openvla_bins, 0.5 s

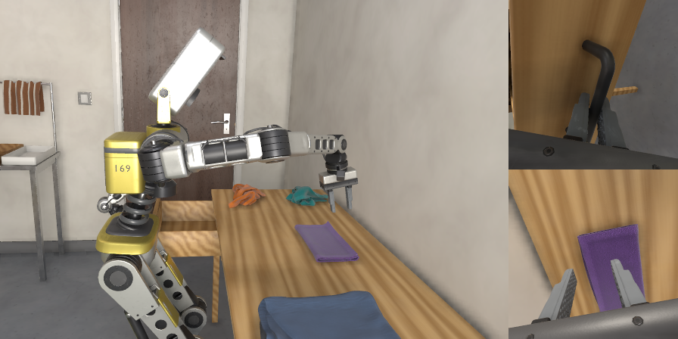R 282 120 1243, 16 95 27, -98 19 -10, 45. L -484 265 1723, 77 54 34, -60 79 9, 12. Base. Camera 1363, 5 -97 -24

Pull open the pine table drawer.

128 128 128 128 128 128 104 118 128 126 128 128 128 0 128 128 128
